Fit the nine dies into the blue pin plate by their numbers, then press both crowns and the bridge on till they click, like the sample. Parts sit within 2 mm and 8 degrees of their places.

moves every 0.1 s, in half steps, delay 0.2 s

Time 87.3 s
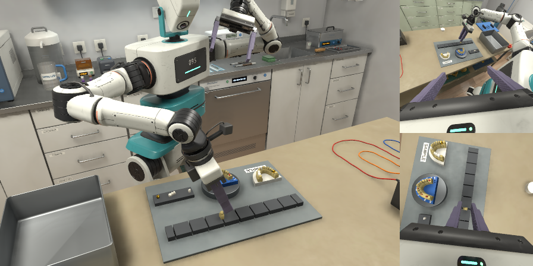C528 R515631399533594510530500405028e423562419 L528561521477568430405469501128e584567605

R500516500
R500532500500500500493
R500534500
R500526500
R500514500
R500506500
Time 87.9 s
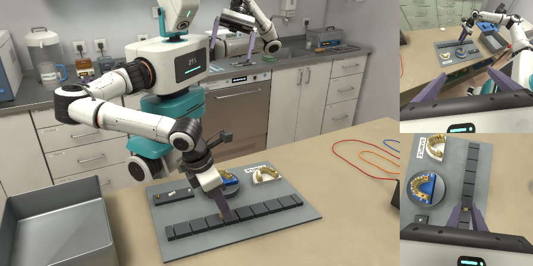C528 R515636399533594511530500405027e423563418 L528561521477568430405469501128e584567605

hold
hold
R500500500500500500492
hold
R500500500500500500494
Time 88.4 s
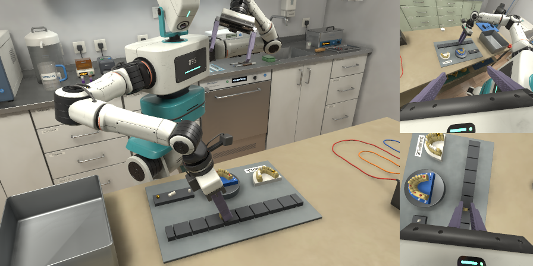C528 R515638399533594510530500405014e423564418 L528561521477568430405469501128e584567605

hold
hold
hold
R498488501
R498476501
R500466500
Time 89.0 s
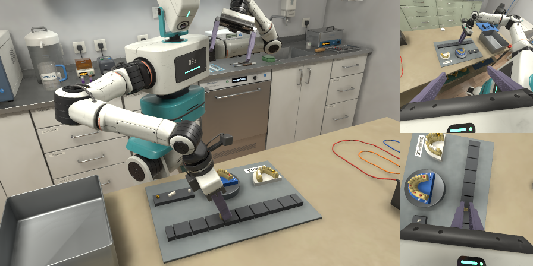C528 R515638399533594510530500405014e423564418 L528561521477568430405469501128e584567605

R501458502500502500500e501482502
R504456507500510503500
R506458516500520506500
R507468520501528507500
R507478526502534506500
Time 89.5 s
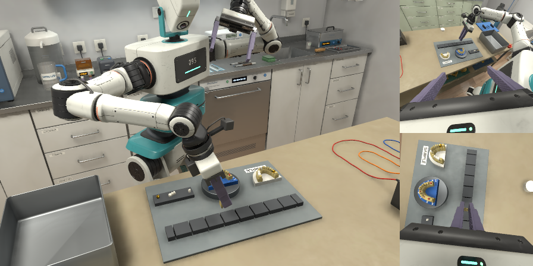C528 R516627401533594508525500403014e422560419 L528561521477568430405469501128e584567605

R507486526501534504500
R508488525500534506500
R508490525501534504500
R507494526500536503500
R508494528500536503500
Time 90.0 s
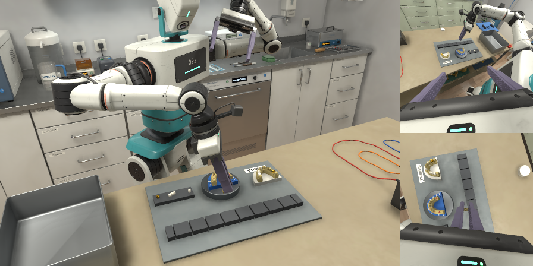C528 R518622407529596499493501400014e424557419 L528561521477568430405469501128e584567605

R508494528500534503500
R508496525498534501500
R508498525498536501500e517480501
R507500526499536498500e518478503
R507500526499536498500
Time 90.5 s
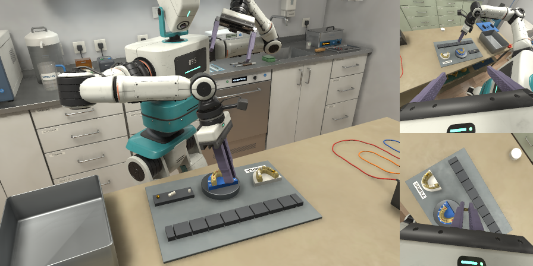C528 R520620415525596488460499409014e428554419 L528561521477568430405469501128e584567605

R507500526499534498500
R508500525497534497500
R508502525497536497500
R507504526497536497500
R508506525496532495500
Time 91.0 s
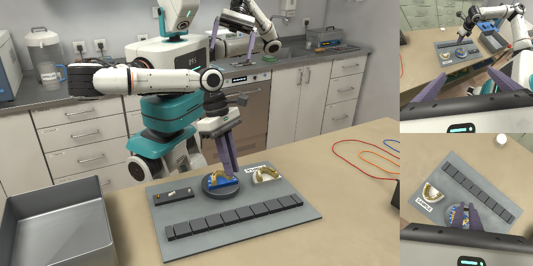C528 R522620422521595478431499427014e434549420 L528561521477568430405469501128e584567605

R507508523496530495500
R506512519497526497500
R503516516500520497500
R501520507500510497500
R500524503e510500502
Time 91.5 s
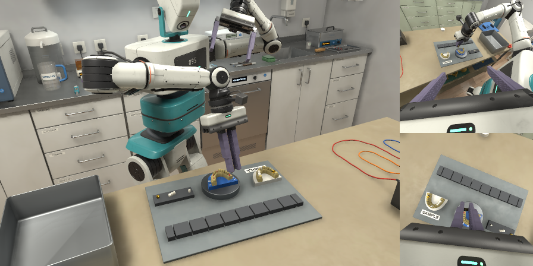C528 R524623428517594470413500451014e444546421 L528561521477568430405469501128e584567605

R500520500500500500500e506500500
R500512500
hold
hold
R500500500
